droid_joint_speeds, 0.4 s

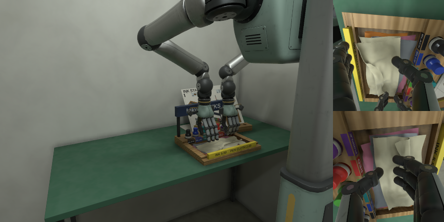R joints 76 19 -120 98 -58 -13 -13, 389 -88 79, -9 0 -100, -100 0 9, 17, tips 0 -18 145, 23 16 146, 0 16 146, -23 16 146. L joints 78 21 -120 110 -61 -22 -5, 367 89 110, 1 0 -100, 100 -1 1, 73, tips 0 15 146, 23 -76 146, 0 -76 146, -23 -76 146. Torso joints 921. Base. Camera -445 653 490, 88 -40 -26, -42 -91 -3

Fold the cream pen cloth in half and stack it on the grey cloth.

[-0.06, -0.05, -0.01, -0.14, 0.03, 0.05, -0.07, 0.86, 0.000, 0.000, 0.000, 0.000, 0.000, 0.000, 0.000, 0.000, 0.000, 0.000, 0.000, 0.000, 0.00, 0.00, 0.00, 0.00, 0.00, 0.00, 0.00, 0.42, 0.000, 0.000, 0.000, 0.000, 0.000, 0.000, 0.000, 0.000, 0.000, 0.000, 0.000, 0.000, 0.000, 0.000, 0.000, 0.000]
